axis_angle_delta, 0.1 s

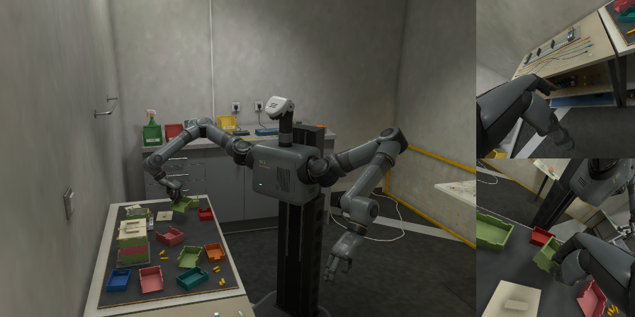R 327 -469 936, -2 2 -100, -53 85 2, 0, tips 17 40 122, 24 55 124, 6 53 124, -13 42 57. L 421 467 975, 0 0 -100, -100 9 0, 96, tips 17 13 122, 29 -106 123, 6 -107 125, -13 -40 67. Base. Camera 1412 898 1681, -72 -63 -29, -65 76 -1

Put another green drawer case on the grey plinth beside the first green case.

right position: 0.8 -0.1 0.2; rotation: 0.05 0.02 -1.00 9.5; thumb: 0.5 2.8 -1.5; index: -0.1 -1.6 -0.8; middle: 0.0 -1.5 -0.9; ring: 0.0 -0.1 0.0
left position: 0.0 0.0 0.0; thumb: 0.0 0.0 0.0; ring: 0.0 0.0 0.0
base: 0.0 0.0 0.0
